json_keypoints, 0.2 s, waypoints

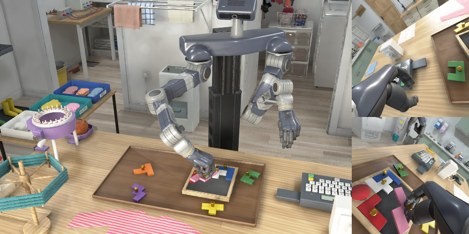R 564 -321 84, -7 7 -100, 27 96 5, 3, tips 15 36 124, 24 52 126, 6 57 125, -10 43 56, -22 42 51. L 522 40 149, 0 0 -100, -99 11 0, 28, tips 15 -25 125, 23 -68 125, 6 -68 125, -10 -40 66, -21 -39 59. Base. Camera 1776 -676 999, -87 18 -46, 21 98 -3
{"right": {"points": [572.0, -329.1, 203.0, 560.5, -332.1, 83.0, 566.9, -309.7, 84.1], "thumb": [15.4, 36.3, 124.0], "index": [24.0, 52.3, 125.6], "middle": [5.7, 56.8, 125.1], "ring": [-10.4, 43.1, 55.8], "little": [-21.9, 41.6, 50.7]}, "left": {"points": [521.8, 40.2, 268.8, 498.2, 42.7, 148.7, 546.1, 37.2, 148.8], "thumb": [14.7, -25.1, 124.6], "index": [23.3, -68.4, 125.1], "middle": [5.8, -68.2, 125.1], "ring": [-10.1, -40.0, 65.9], "little": [-21.4, -39.0, 59.5]}, "base": [0.0, 0.0, 0.000]}

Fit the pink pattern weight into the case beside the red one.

{"right": {"points": [567.1, -340.0, 200.9, 555.8, -344.8, 81.1, 556.0, -324.8, 81.9], "thumb": [16.6, 48.0, 120.2], "index": [22.4, 46.8, 123.5], "middle": [5.6, 50.8, 122.3], "ring": [-10.6, 43.5, 55.5], "little": [-21.5, 41.6, 50.6]}, "left": {"points": [521.3, 40.4, 268.7, 497.5, 43.0, 148.6, 545.8, 37.4, 148.8], "thumb": [14.7, -24.8, 124.7], "index": [23.2, -68.6, 125.2], "middle": [5.8, -68.4, 125.1], "ring": [-10.1, -40.0, 65.8], "little": [-21.2, -39.2, 59.5]}, "base": [-0.1, 0.3, 0.000]}
